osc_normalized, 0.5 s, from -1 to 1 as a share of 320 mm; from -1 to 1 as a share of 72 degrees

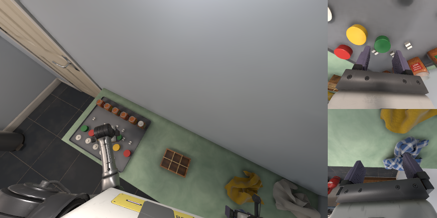R 50 -400 171, 0 0 -100, 0 -100 0, 94. L 246 360 69, 0 0 -100, 90 43 0, 57. Base. Head 15 69. Camera 214 15 884, 35 9 -93, 26 -97 0

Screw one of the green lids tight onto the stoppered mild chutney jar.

[0.000, 0.000, 0.000, 0.000, 0.000, 0.000, -1.00, 0.000, -0.003, -0.110, 0.000, 0.000, 0.000, -0.21, 0.000, 0.000, 0.000, 0.000, 0.000]
